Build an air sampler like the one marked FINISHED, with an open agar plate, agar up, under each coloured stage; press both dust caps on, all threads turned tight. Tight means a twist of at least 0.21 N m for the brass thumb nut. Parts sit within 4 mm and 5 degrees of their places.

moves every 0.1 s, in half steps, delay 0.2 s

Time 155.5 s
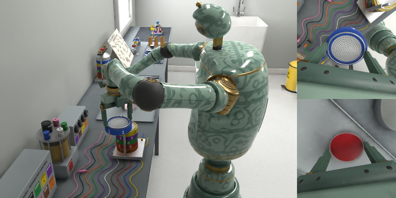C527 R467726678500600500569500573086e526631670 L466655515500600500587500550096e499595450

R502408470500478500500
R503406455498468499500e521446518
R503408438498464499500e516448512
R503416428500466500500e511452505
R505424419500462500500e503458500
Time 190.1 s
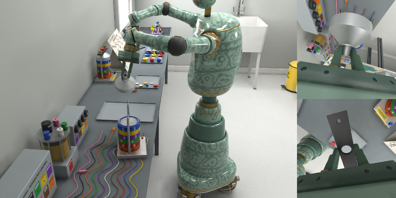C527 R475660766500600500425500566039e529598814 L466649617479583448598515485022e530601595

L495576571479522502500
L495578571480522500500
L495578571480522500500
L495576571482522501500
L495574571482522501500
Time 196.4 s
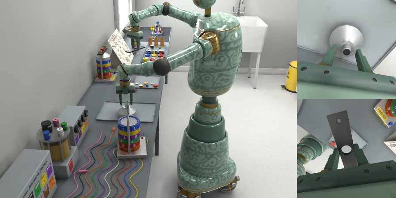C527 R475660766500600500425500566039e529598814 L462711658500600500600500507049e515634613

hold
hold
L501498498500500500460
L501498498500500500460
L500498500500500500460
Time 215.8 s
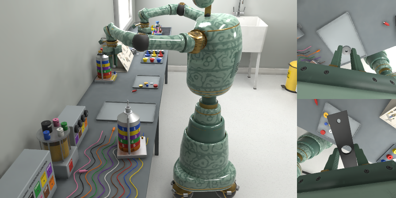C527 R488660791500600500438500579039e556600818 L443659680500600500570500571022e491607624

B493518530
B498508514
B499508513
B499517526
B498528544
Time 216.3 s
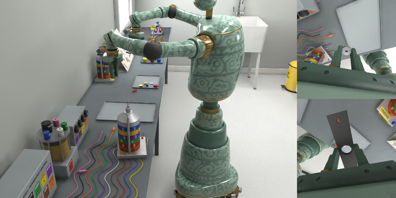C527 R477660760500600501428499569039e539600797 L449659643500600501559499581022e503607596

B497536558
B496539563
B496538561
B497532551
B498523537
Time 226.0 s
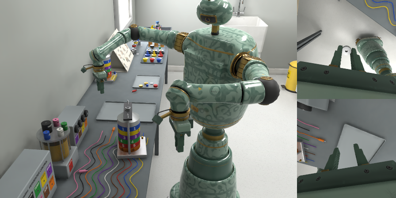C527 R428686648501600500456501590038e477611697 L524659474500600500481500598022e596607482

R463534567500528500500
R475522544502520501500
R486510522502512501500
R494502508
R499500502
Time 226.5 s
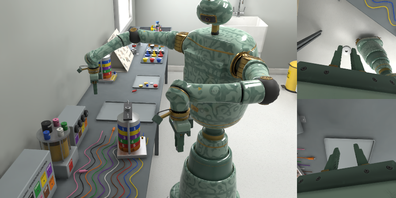C527 R417696667500600500484500599038e478616698 L524659474500600500481500598022e596607482

hold
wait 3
R503498500
hold
hold
hold
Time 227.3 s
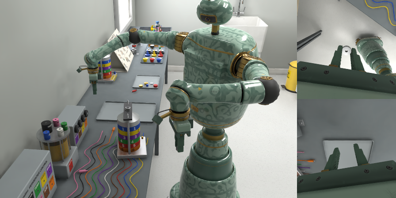C527 R416697668500600500486500599038e478617698 L524659474500600500481500598022e596607482

R500500500 B499500496
B496500483
B492500466
B488500450
B485500439
B484499435
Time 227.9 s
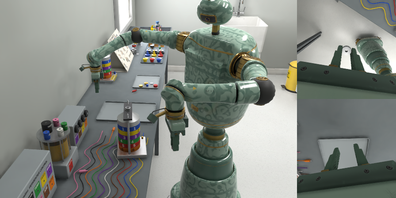C527 R420697677500600501491499600038e483617704 L518659478500600500486500599022e591607482

B484499437
B486500445
B490500457
B494500473
B497500488
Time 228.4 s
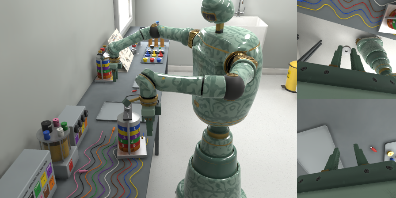C527 R445697718500600500513500599038e512617730 L496659502500600500508500600022e568607490

B497499486
R501498498 B494497471
B490496453
B487496442
B486495435
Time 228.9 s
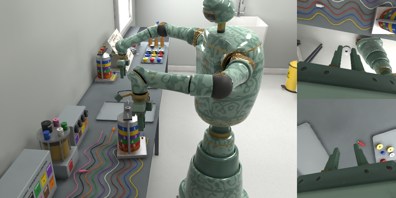C527 R457697731500600501522499598038e525617738 L488660512500600500517500599022e559607494

B486495435
B487496441
B490496452
B493497468
B497499485
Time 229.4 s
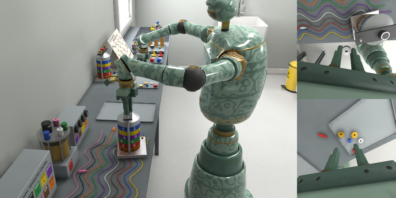C527 R492697765500600500543500590038e560617755 L474659544500600500539500592022e538607510

hold
hold
hold
hold
R503510500 L507506500
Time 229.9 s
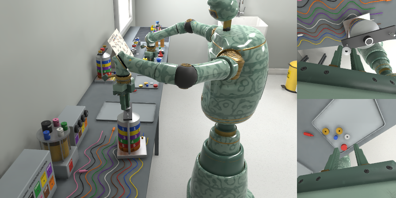C527 R502697771500600500549500587038e569617759 L471659552500600500544500590022e533607515

R503522500 L510516500
R504544498 L511522498
R507562500 L510522500
R507570500 L507520500
R507568500 L504516501
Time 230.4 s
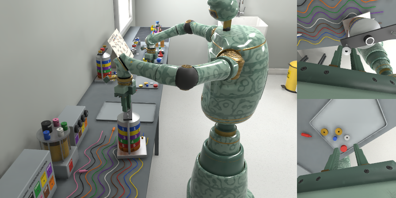C527 R502702771500600500549500587038e568619758 L472662552500600500544500590022e534608514

R506552499 L501512498
R503530500 L500508500
R502512501 L500508500
hold
hold
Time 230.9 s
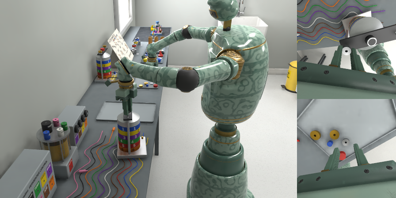C527 R504717771500600500549500587038e565627756 L473666552500600500544500590022e534610513

R498514499 L500494500
R498530496 L500480500
R498540496 L500466500
R500540497 L501466498
R500534500 L501478498
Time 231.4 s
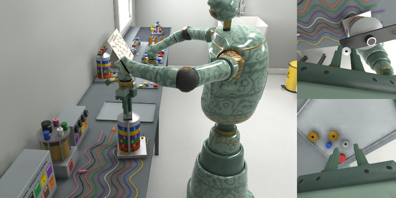C527 R504721771500600500548500587038e564629755 L473664552500600500544500590022e534609513

R500526500 L500492500
R500514500
hold
hold
R501500498502500501462
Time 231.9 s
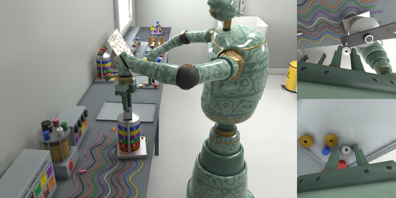C527 R503729771500600500549500587038e561634752 L473659552500600500544500590022e534607513

hold
hold
R502498501
hold
hold
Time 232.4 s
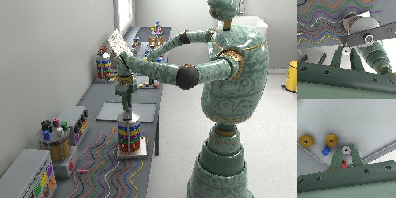C527 R503729771500600501548500587022e561634752 L473659552500600500544500590022e534607513

hold
R500486500 L501508498
R500468497500498500500e503474510 L501516498
R498442493498494499500 L501522498
R498420486498490499500 L501522498
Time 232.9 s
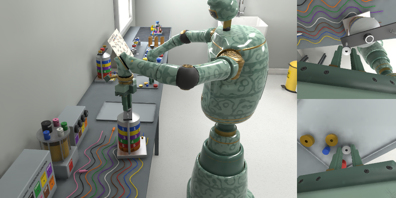C527 R503727771500600501548500587022e562633753 L473661552500600500544500590022e534607513

R492406470500482500500 L501518498
R487404453500472500500 L502514501
R484412444498468499500 L500510500
R484424444498470499500 L500510500
R483444443500474500500e492472497
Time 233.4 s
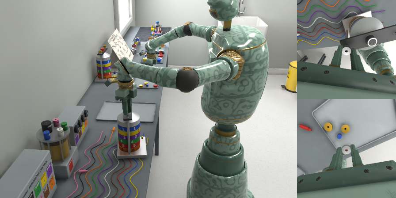C527 R501705763499600500533500594022e567621757 L473666552500600500544500590022e534610513

R481460439500478500500e484474491
R477462423500474500500
R473458408500470500500
R471456402500468500500
R469454400498466499500
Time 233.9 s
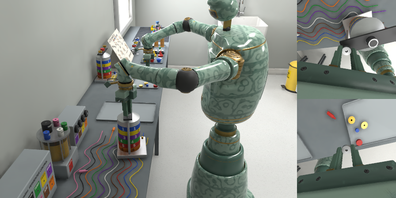C527 R496692746499600500509500600022e565614756 L473667552500600500544500590022e534611513

R471454402498466499500
R471454402500466500500
R472454400500466500500e450474456
R471454402500468500500e451474452
R471454402500468500500e452478447
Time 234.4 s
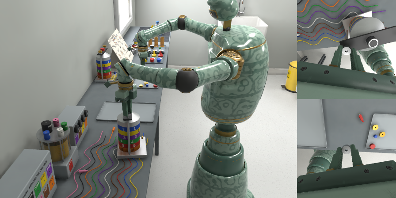C527 R487680719500600500478500598022e554609748 L473667552500600500544500590022e534611513

R471454402500466500500e454476441
R471456402499466502500 L503498500
R471454402499468502500
R473458408500470500500
R476462418500472500500
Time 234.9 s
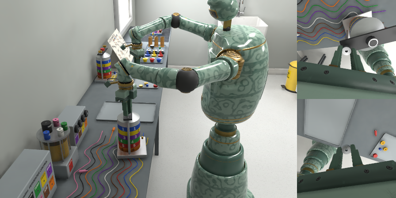C527 R479668693500600500449500586022e541602733 L473667552500600500544500590022e534610513

R482472440499480502500
R492482464499488502500
R496490485
hold
hold
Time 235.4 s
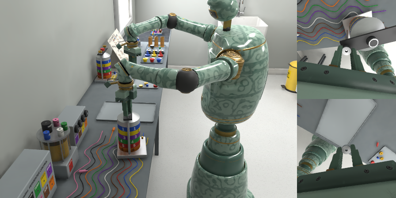C527 R474660676500600500434500575022e533600719 L473667552500600500544500590022e534611513

R502500501
hold
hold
R502500501
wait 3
L502506501
L502514501
L502516501
L503514500
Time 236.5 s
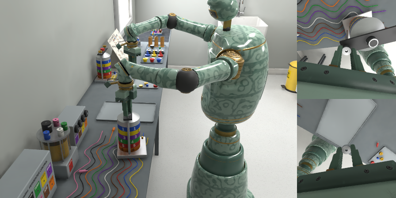C527 R474660676500600500434500575022e533600719 L473667552500600500544500590022e534611513

L503508500
hold
hold
L502500501500500500516
hold
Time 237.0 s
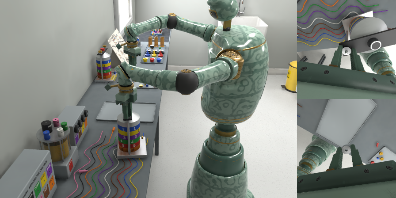C527 R474660676500600500434500575022e533600719 L473671552500600500544500590022e534612513

hold
hold
L501492498
L501480498
L500464507
L499450519
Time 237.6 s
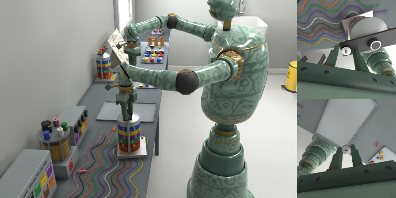C527 R474661676500600500434500575022e533600719 L473670552500600500544500590038e534612513

L499452539500492500504
L497470562500480500500
L495488581499472502500
L496496596499470502500
L496498606500470500500
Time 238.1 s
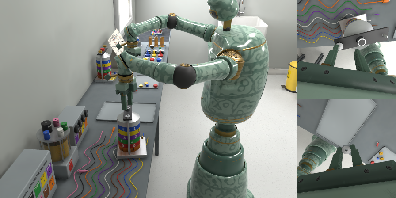C527 R474660676500600500434500575022e533600719 L472660560500600500538500593042e531607517

L495498608500468500500
L494500602499470502500
L496500594500474503500
L497500575500478503500
L499498549502486501500
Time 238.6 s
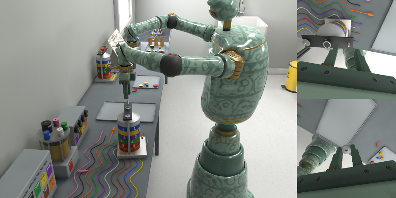C527 R474661677500600500434500575022e533600719 L471660587501600499510501599042e520602535

L500498527502492501500
hold
hold
hold
hold
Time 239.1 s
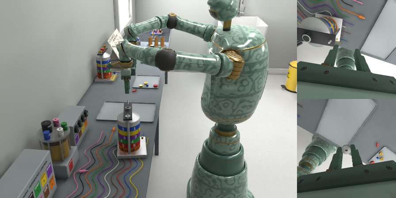C527 R474660676500600500434500575022e533600719 L470660600500600500498500600042e517601544

B500500503
B500500512
B500500525
B500500538
B500499550
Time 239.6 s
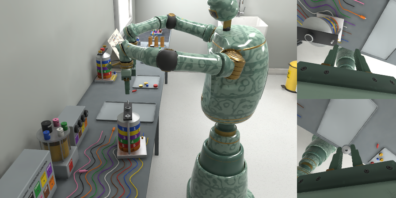C527 R473661674500600500432500574022e532600718 L471660596500600500496500600042e518601542

B499499560
B499499568
B499499573
B500499576
B500499576
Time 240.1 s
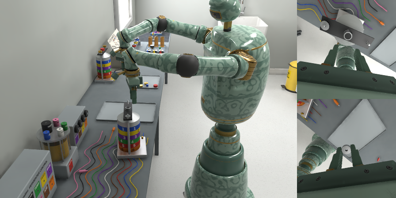C527 R467660644500600500418500558022e516600701 L480660568500600500475500597042e536601527

B500499575
B499499570
B499499563
B499500554
B500500544
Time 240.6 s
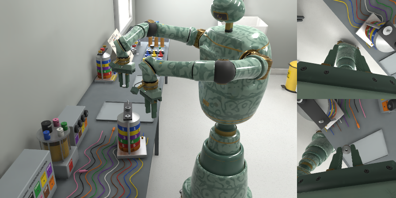C527 R467661605500600500406500534022e499600673 L501660536500600500450500586042e566601511

B500500531
B500500518
hold
L500498503
hold
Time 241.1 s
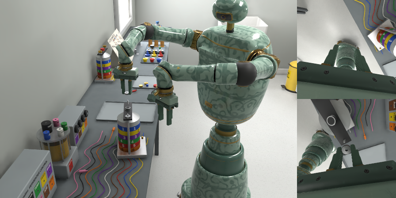C527 R472660587500600500402500522022e494600657 L514660523500600500439500579042e584601506

hold
hold
hold
R502508497
R505520494
R506526492
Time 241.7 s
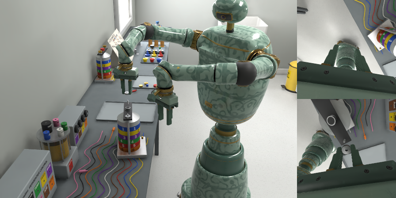C527 R471661588500600500402500522022e494600657 L514660523500600500439500580042e584601506

R506526492
R504522495
R501518498
R500514500
R500510500
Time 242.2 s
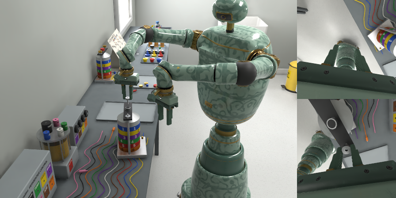C527 R472667586500600500402500522022e494603655 L514660523500600500439500580042e584601506

R502506501
hold
hold
R502506501
R502514501
R502516501
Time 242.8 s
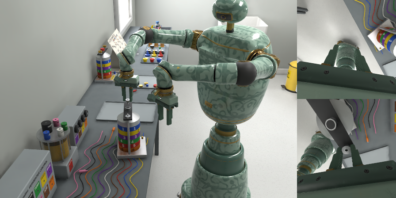C527 R472669586500600500402500522022e494605655 L514660523500600500439500580042e584601506

R502514501
R502508501
hold
hold
R502500501500500500515
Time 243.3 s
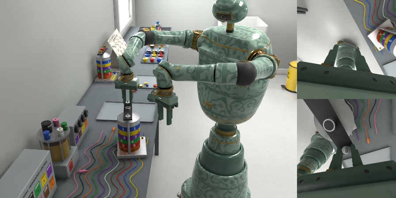C527 R472673586500600500402500522022e493607655 L514660523500600500439500580042e584601506

hold
hold
hold
R500496500
R500486500
R500472503
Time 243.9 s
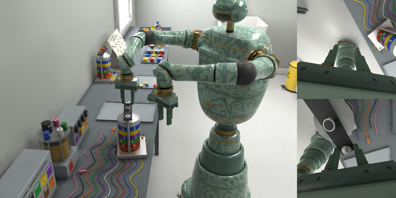C527 R473673586500600500402500522037e493607655 L514660523500600500439500580042e584601506

R495456511
R489448522500498500505
R479460539500484500500
R469480556500468500500
R456502577500458500500
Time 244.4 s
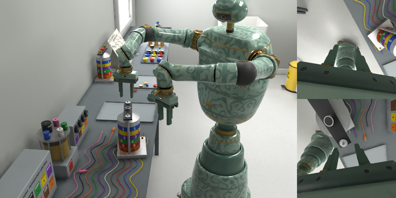C527 R471664589499600500402500520042e493603657 L514660523500600500439500580042e584601506

R450522585500452500500
R455550578502450501500
R464574563502450501500e495548544
R473592547500450503500e496552529
R478598536500452503500e499560522
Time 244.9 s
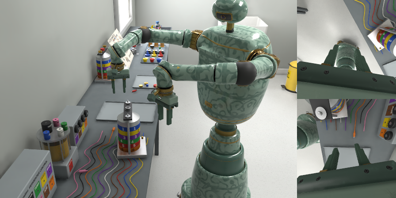C527 R459670608500600500402500479042e491608672 L514660523500600500439500580042e584601506

R484594528500458500500e502560514
R486582522500466500500e504550508
R492558514500476503500
R497536508500486503500
R499516504499494502500
